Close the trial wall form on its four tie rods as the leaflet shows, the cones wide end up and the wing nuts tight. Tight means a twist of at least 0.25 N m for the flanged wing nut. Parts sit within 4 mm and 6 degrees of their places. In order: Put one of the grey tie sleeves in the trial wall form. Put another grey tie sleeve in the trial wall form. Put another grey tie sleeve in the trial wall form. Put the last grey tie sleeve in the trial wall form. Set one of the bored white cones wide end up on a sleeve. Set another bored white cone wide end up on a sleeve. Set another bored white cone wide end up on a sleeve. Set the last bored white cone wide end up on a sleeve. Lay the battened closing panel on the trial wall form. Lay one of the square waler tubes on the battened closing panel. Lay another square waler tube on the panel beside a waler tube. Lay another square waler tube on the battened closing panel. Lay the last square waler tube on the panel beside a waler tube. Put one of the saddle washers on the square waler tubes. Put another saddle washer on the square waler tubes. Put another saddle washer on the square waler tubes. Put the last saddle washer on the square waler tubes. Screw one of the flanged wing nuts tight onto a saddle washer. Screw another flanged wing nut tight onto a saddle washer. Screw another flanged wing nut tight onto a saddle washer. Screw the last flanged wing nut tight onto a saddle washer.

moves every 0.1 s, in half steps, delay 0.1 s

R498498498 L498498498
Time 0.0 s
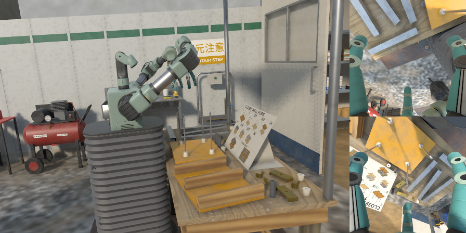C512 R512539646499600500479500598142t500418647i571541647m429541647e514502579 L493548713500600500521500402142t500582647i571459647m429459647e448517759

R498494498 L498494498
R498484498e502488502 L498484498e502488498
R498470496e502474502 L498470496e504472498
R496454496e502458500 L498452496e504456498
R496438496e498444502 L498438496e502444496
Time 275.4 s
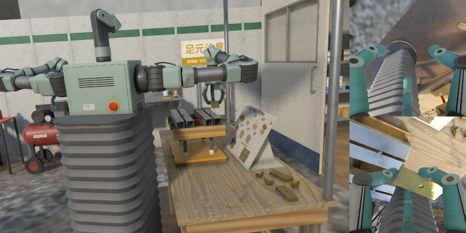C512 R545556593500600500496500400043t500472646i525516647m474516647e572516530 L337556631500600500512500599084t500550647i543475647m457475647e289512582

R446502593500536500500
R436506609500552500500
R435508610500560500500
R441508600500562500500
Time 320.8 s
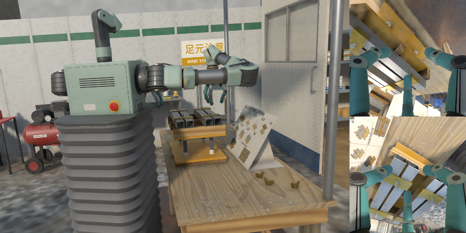C512 R546556592500600500401500488062t500461647i533520646m466519646e572520531 L469564633529596496405530512068t500542646i536479647m464479647e384532636

L567504497502480496500
L574504496500478494500
L588504497500476494500
L599504498500474494500
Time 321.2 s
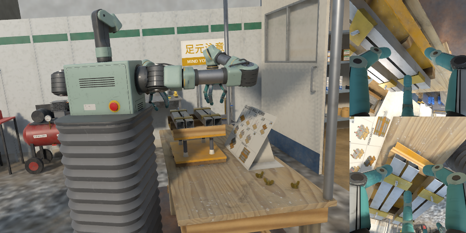C512 R546556592500600500401500488062t500461647i533520646m466519646e572520531 L480565633531595500405531501068t500542646i536479647m464479647e394533634

L594504498500478494500
L577502497502484496500
L547500499
L521498497
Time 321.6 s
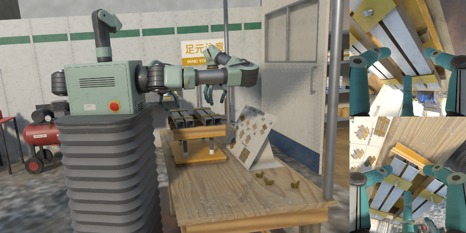C512 R546556592500600500401500488062t500461647i533520646m466519646e572520531 L494566633533594503406533490068t500542646i536479647m464479647e407533630

hold
hold
hold
hold
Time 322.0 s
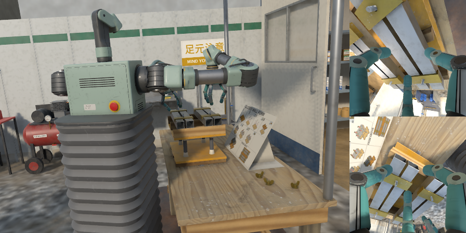C512 R546556592500600500401500488062t500461647i533520646m466519646e572520531 L496566633533594504406534489068t500542646i536479647m464479647e409533629

L499512498
L499526498
L499544498
L500552500
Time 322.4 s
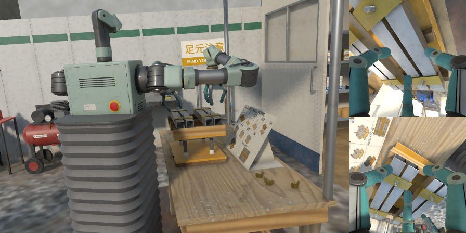C512 R546556592500600500401500488062t500461647i533520646m466519646e572520531 L496568633534594504406534490068t500542646i536479647m464479647e409534629

L503548500
L506536500
L510520499
L513508499
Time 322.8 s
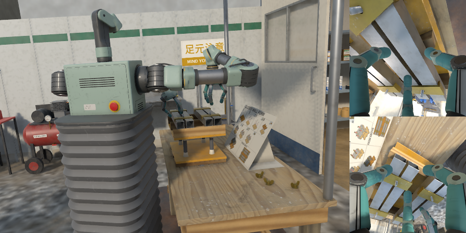C512 R546556592500600500401500488062t500461647i533520646m466519646e572520531 L497576634533594504406534490068t500542646i536479647m464479647e409539628

L513502499
L510498499
hold
hold
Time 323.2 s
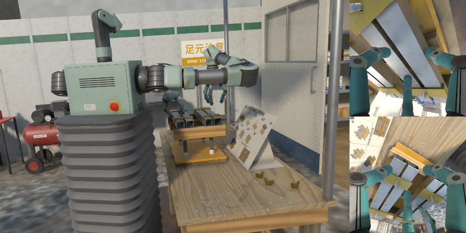C512 R546556592500600500401500488062t500461647i533520646m466519646e572520531 L499577634533594504406534490069t500543646i536479647m464479647e411540627

L502498499t500498500
hold
hold
Lt500497500
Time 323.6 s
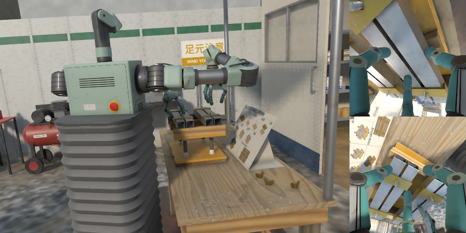C512 R546556592500600500401500488062t500461647i533520646m466519646e572520531 L500577634533594504406534489069t500543647i536479647m464479647e412540626

hold
Rt500502500i499499500m501500500
R494492487t500506500i496497500m504498500 L489496496t500497500
R489486472500502500500 L478494496
R483482435500510500500t500506500i496498500m504498500 L473476494t500497500
R477480395500520500500t500504499i496498500m504498500 L475450495499498498500t500499500e489482509
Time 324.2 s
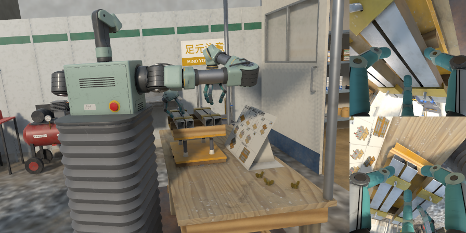C512 R545555590500600500401500488053t500466647i530517646m469518646e572519530 L498576634533594504406534490067t500541647i536479647m464479647e411540627

R484500360500532500500m504498500 L472434495t500501500
R496526341500544500500t500501500i500499500m501499500 L459434496
R516564345500554500500t500504499i496498499m503498499e451442301 L435450496501500502500
R533594359498560501500t500499500i500500501m499500500 L412468497500502503500t500501500
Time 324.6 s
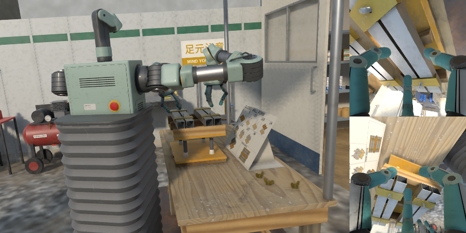C512 R544557570501600500400501505047t500470646i527516646m472516646e570513510 L494568633534594504407534489068t500541647i536479647m464479647e408536629

R549620383500564503500t500502499i495498499m504498499 L401482499
R563636405500568503500t500499500i500500501m499500500 L403488502498502504500
R575644424500570500500t500503500i496498499m504498500 L412490500498502504500
R584650438500572500500t500506499i493496497m507496498e481520460 L421492498500502506500
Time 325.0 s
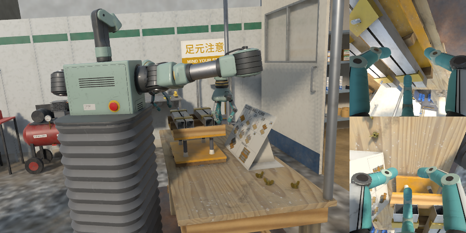C512 R552575552499600500408500539043t500471646i525515646m474515646e561507485 L479565633533594504406533490068t500542647i536479647m464479647e396535633

R593652451500570500500t500499501i502501500m500500501e498534489 L428492497500502506500
R596652464500568500500i504502501e512548514 L431492497
R599652477499564498500 L432492495498502504500
R603650487500562497500 L434492497498502504500
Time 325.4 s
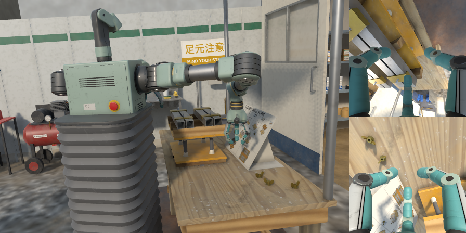C512 R566599545499600500429499570041t500471646i525514646m475514646e559511480 L468564633530595503405530490068t500542647i536479647m464479647e387535635

R603642500500556497500 L432490498500502506500
R604632507500548497500 L432490498
R590606512500536497500 L434492497501502504500
R571576512500524497500 L439492497500502503500
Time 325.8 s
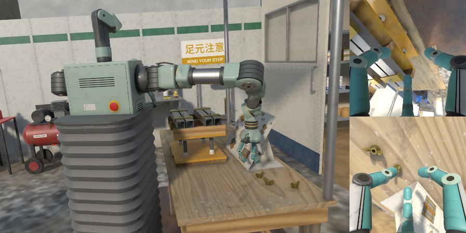C512 R582622545499600500453499588043t500471647i526515646m475515647e564518490 L458563633528596503404528491068t500542647i536479647m464479647e378534636

R545544509500514497500 L444494496498502504500
R522520504 L446492496498502504500
L444492496
L439492497501502504500
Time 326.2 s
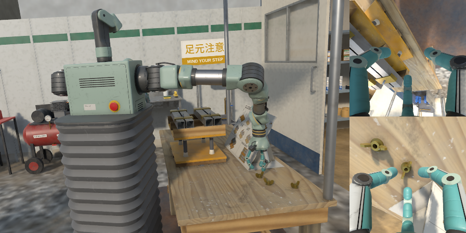C512 R590630547499600500460500592043t500471647i526515646m475515647e568521501 L450562633526596502404526492068t500542647i536479647m464479647e370533636

L436492497500502506500
L435492498500502506500
L436492497500502506500
L439492497
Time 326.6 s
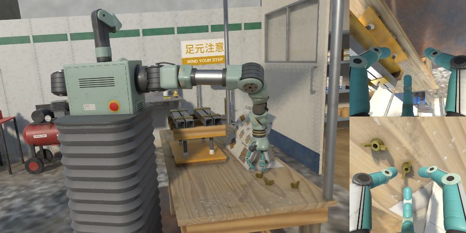C512 R590630547500600500460500592043t500471647i526515646m475515647e568521501 L440561633524597502403524493068t500542647i536479647m464479647e363532636

L439492497500502506500
L439492497
L436492497500504506500
L432492498
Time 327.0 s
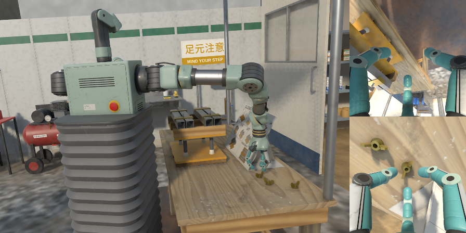C512 R590630547500600500460500592043t500471647i526515646m475515647e568521501 L431560633521598501403522494068t500542647i536479647m464479647e355530635

L429492498500504506500
L428492497500502506500
L428492497500502506500
L429492495500502506500
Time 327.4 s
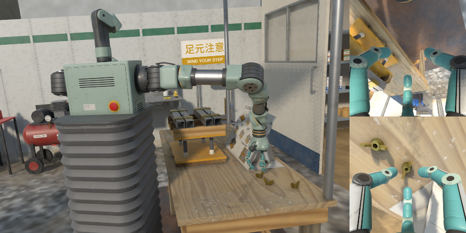C512 R590630547500600500460500592043t500471647i526515646m475515647e568521501 L421560632519598501402519496068t500542647i536479647m464479647e345528632

L431492497500502506500
L434492497500502506500
L438492499500502506500
L439492497500502506500
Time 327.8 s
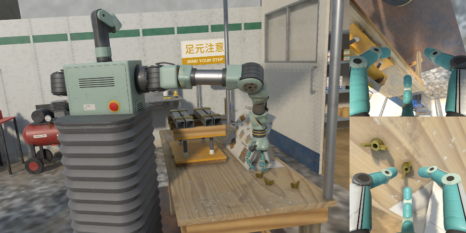C512 R590630547500600500460500592043t500471647i526515646m475515647e568521501 L410559632516599501401516497068t500542647i536479647m464479647e336526629

L431492497500502506500
L417492496500504506500
L407492497500504506500
L404492496501504507500
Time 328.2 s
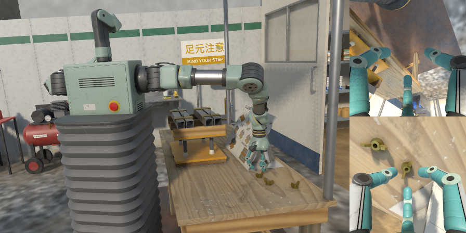C512 R590630547500600500460500592043t500471647i526515646m475515647e568521501 L399558632513599500401513498068t500542647i536479647m464479647e328524625

L402492498501502507500
L404492496499502508500
L407492497499502508500
L414492496
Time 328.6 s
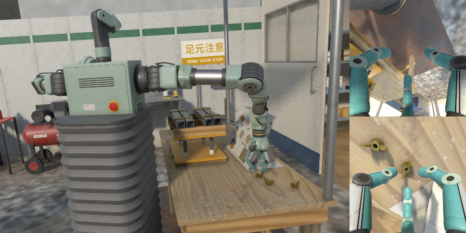C512 R590630547500600500460500592043t500471647i526515646m475515647e568521501 L384557632509600500400509500068t500542647i536479647m464479647e316521617

L410494497500504506500
L398494496500504506500
L383494496499504508500
L370494497499504508500
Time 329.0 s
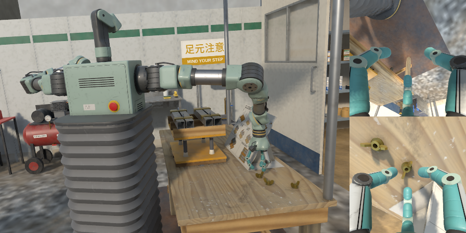C512 R590630547500600500460500592043t500471647i526515646m475515647e568521501 L370556632506600500400506502068t500542647i536479647m464479647e306519608

L359496496501504510500
L350498496
L366500495501502507500
L393500496
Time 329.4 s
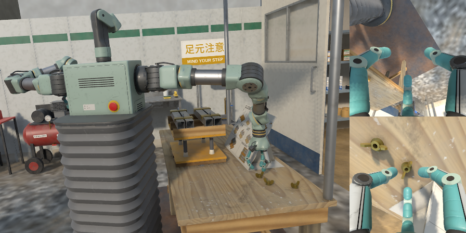C512 R590630547500600500460500592043t500471647i526515646m475515647e568521501 L349556632502600500400502503068t500542647i536479647m464479647e295516593

L431500497
hold
hold
hold
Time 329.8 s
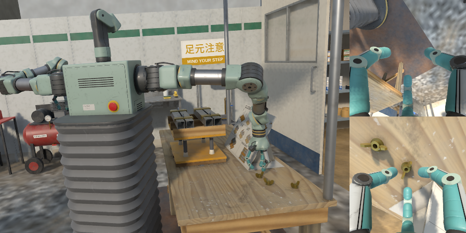C512 R590630547500600500460500592043t500471647i526515646m475515647e568521502 L337556631501600500400501504068t500542647i536479647m464479647e290516583

hold
hold
R499506496500496500500
R500516494500494500500e507496520
R500530494500492500500e510500536
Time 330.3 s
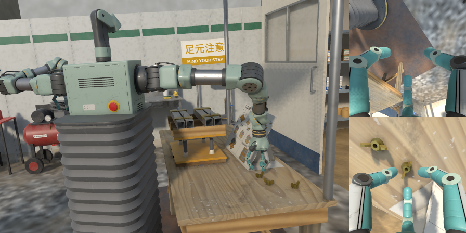C512 R590630547500600500460500592043t500471647i526515646m475515647e568521502 L337556631500600500400500504068t500542647i536479647m464479647e290516583

R500542494500492500500e511504546
R500544497
R500538497t500504500i497498500m504498500
R500524497t500505500i496498500
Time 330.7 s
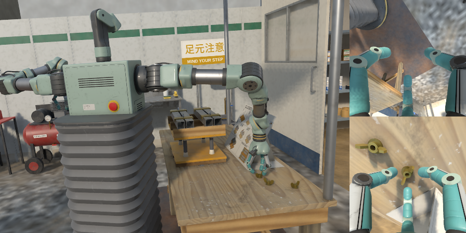C512 R590636546500600500456500590043t500471647i526515646m475515647e570522507 L337556631500600500400500504068t500542647i536479647m464479647e290516583

Rt500505500i496498500m504497500
Rt500505500i496498500m504497500
Rt500505500i496498500m504497500
Rt500505500i496498500m505498500
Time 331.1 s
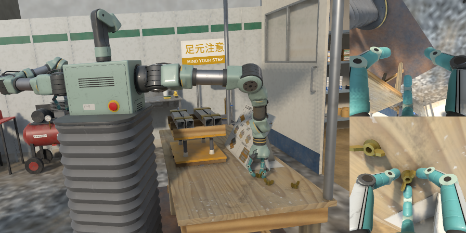C512 R590639546500600500456500590032t500477647i521513646m479512647e570523510 L337556631500600500400500504068t500542647i536479647m464479647e290516583

Rt500505500i496498500m505498500
Rt500505500i496497500m505498500
Rt500505500i496497500m505497500
Rt500505500i496497500m505497500
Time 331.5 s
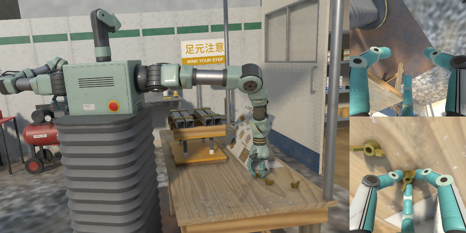C512 R590639546500600500456500590021t500483647i517510646m484509647e570523510 L337556631500600500400500504068t500542647i536479647m464479647e290516583

Rt500500499i496497500m502498500
Rt500500499i495497500m500499499
Ri495497499
Ri494497499
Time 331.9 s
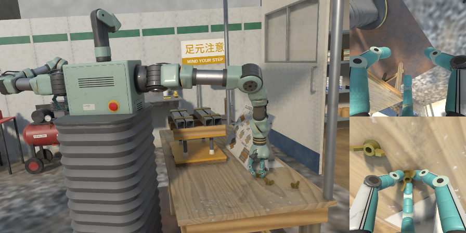C512 R590639546500600500456500590016t500483647i513508647m487508647e570523510 L337556631500600500400500504068t500542647i536479647m464479647e290516583

Ri498498499m501499500
Rt500505498i494496497m507496497
Rt500510496i490493494m513493494
Rt500512494i487492491m515492491
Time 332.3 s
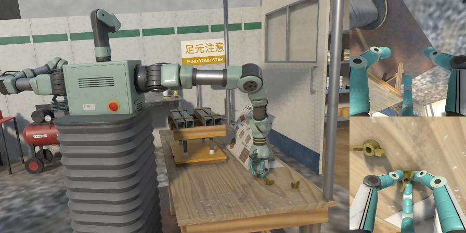C512 R590639546500600500456500590014t500483647i511507647m487508647e570523510 L337556631500600500400500504068t500542647i536479647m464479647e290516583

Ri487493492
Rm513491492
hold
hold
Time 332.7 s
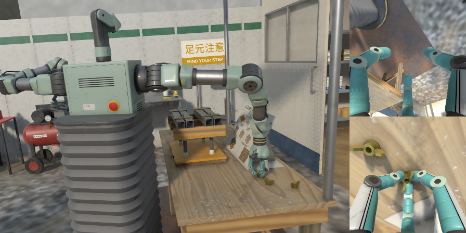C512 R590639546500600500456500590012t500485646i511506647m488508646e570523510 L337556631500600500400500504068t500542647i536479647m464479647e290516583

R492482499
R481464503500496500500
R466432506502490499500
R451406508500482500500
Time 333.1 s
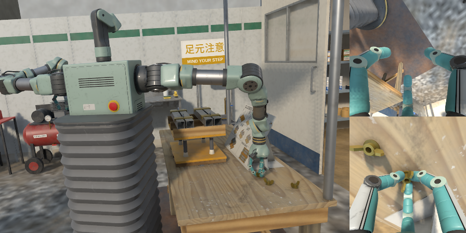C512 R589638546500600500456500590012t500485646i511506647m488508646e570522509 L337556631500600500400500504068t500542647i536479647m464479647e290516583

R440384513502472499500
R432372520500464500500
R423364525500456500500
R414358533500450500500
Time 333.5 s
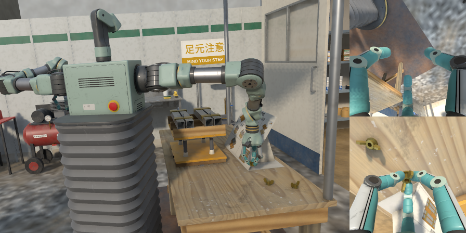C512 R581622548500600500445500584012t500485646i511506647m488508646e567517497 L337556631500600500400500504068t500542647i536479647m464479647e290516583

R407356539500444500500t500510496i486494492m512490492
R401356544501438502500
R396362551501434502500
R394368558500432503500
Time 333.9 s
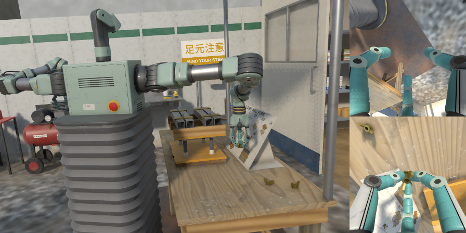C512 R568600554500600501424500565012t500485646i510506646m488507646e564511490 L337556631500600500400500504068t500542647i536479647m464479647e290516583

R389376568498430501500
R387384578498428501500
R384394589500426503500
R383404597500424503500
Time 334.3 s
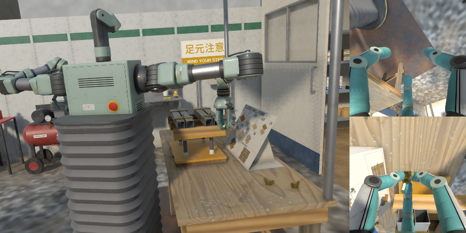C512 R551581565499600500405499533012t500485646i510506646m487507646e567510497 L337556631500600500400500504068t500542647i536479647m464479647e290516583

R384416607500424503500
R383428616500424503500e517548711
R385440624500426503500
R389452632498426501500
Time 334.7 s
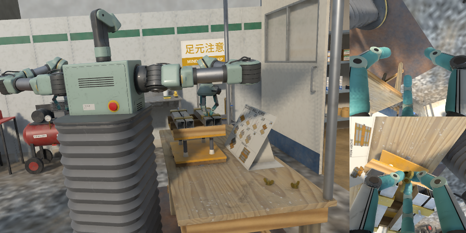C512 R533567581498600500400498492012t500485646i510506646m487507646e572518522 L337556631500600500400500504068t500542647i536479647m464479647e290516583

R396464639500426500500
R401474645500428500500
R409486651501430502500 L499498496
R417494655500434500500
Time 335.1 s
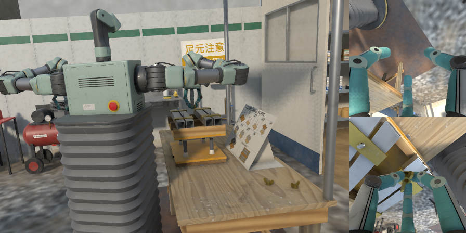C512 R517561602498600498411497454012t500485646i510506646m487507646e567520556 L337556632500600500400500504068t500542647i536479647m464479647e290516583

R429502653500438500500
R440506651500442500500i487495493m513490492
R453510650501448502500
R462512651503452500500
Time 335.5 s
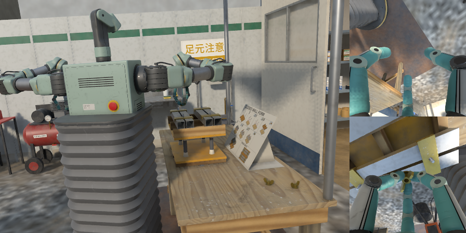C512 R505561626498600496432496427012t500485646i510506646m487507646e554517580 L337556631500600500400500504068t500542647i536479647m464479647e290516582

R473512651503456500500
R485512646503460500500
R493508620503470500500
R500506588503480500500
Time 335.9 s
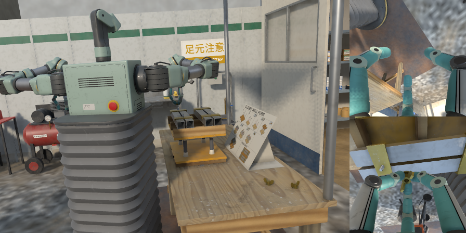C512 R499563650499600496453496412012t500485646i510507646m487507647e540514595 L337556631500600500400500504068t500542647i536479647m464479647e290516582

R504502550
hold
R505498506t499507497i493497496m510492494
Rt499507497
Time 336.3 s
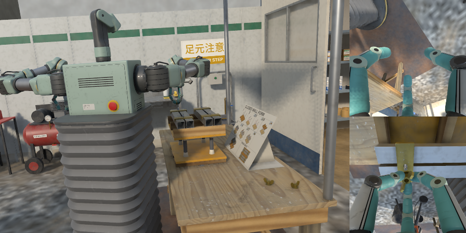C512 R499564662499600496460496408012t500485646i510507646m487507647e532512601 L337556631500600500400500504068t500542647i536479647m464479647e290516582

Rm511491493
Rt499507496
hold
hold
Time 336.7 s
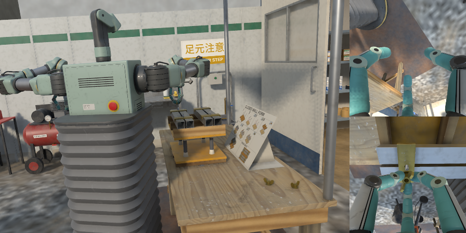C512 R499564662499600497461497408012t500485646i510507646m487507647e532512601 L337556631500600500400500504068t500542647i536479647m464479647e290516582

hold
R505498496
hold
hold
R502498496
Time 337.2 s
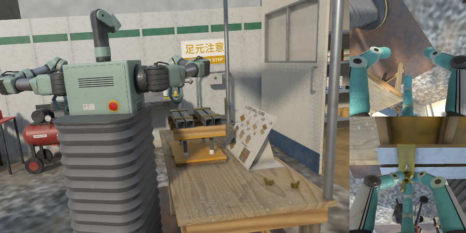C512 R499564662499600497460497408012t500485646i510507646m487507646e532512601 L337556631500600500400500504068t500542647i536479647m464479647e290516582

Rt499507497i494496497m512492493
hold
hold
R503510497500500503500
R505524496501500504500
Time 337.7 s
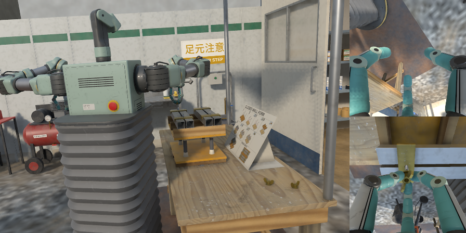C512 R499564662499600497460497408012t500484646i511506647m488507646e532512601 L337556631500600500400500504068t500542647i536479647m464479647e290516582

R505532496
R505530496
R505524496
R502518496
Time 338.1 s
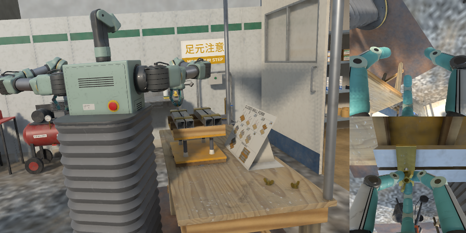C512 R499568662497600497461496408012t500484646i511506647m488507646e533516601 L337556631500600500400500504068t500542647i536479647m464479647e290516582

hold
Rt499508496i492497496m511490492
hold
hold
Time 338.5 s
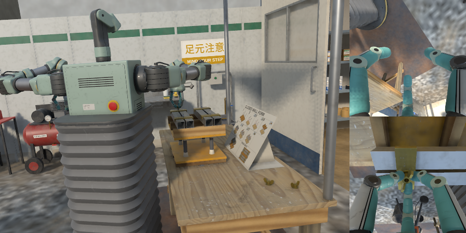C512 R499571662497600497460496408012t500484646i511506647m488507646e533517601 L337556631500600500400500504068t500542647i536479647m464479647e290516582

R503502497
R503506497
R503510497
R502510496500508500500
